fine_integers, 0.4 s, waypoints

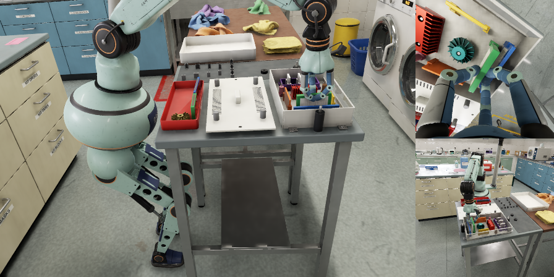R 565 -238 70, 7 6 -100, -6 -100 -7, 5, tips 0 -17 146, 7 5 143, -4 5 145. Base. Camera 276 -1119 513, -3 84 -54, 100 -1 -7
56544,-23848,7040,-30751,1018,-976,549,0,-1724,14603,679,516,14326,-394,513,14521,0,0,0

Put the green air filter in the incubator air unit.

56768,-23833,5862,-30765,1032,-552,414,0,156,13651,-962,-511,13120,1306,-988,13111,-19,9,2
